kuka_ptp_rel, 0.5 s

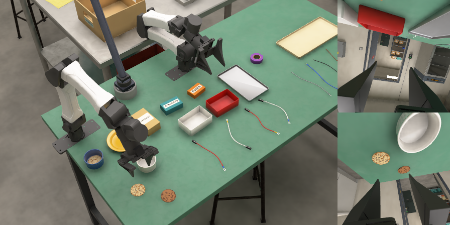R joints 9 4 110 36 94 10, 427 -245 91, 51 1 -86, 3 100 3, 68. L joints -4 -90 165 30 86 0, 262 300 124, 97 -2 -25, 1 100 -2, 75. Camera 1236 -708 1367, -54 41 -73, 65 76 -6

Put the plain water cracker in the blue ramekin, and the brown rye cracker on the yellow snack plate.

R: PTP_REL {A1 -0.07, A2 15.27, A3 -12.91, A4 -5.61, A5 -8.38, A6 -15.32}
